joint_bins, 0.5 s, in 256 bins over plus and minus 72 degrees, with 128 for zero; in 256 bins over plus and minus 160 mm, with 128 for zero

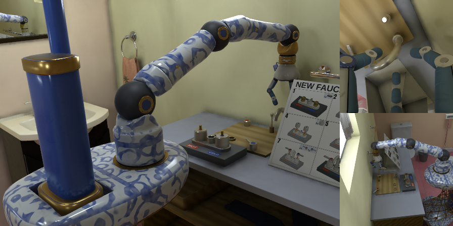R joints 4 59 -15 44 14 78 49, 682 -108 153, 1 1 -100, 43 -90 0, 56, tips 0 -36 147, 31 18 147, -31 18 147. Torso joints 588. Base. Camera -497 -747 539, 64 70 -30, 72 -69 -7

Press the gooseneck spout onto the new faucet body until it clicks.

127 129 129 131 127 122 125 86 128 133 128 124 126 128 132 126 128 128 128 128 128
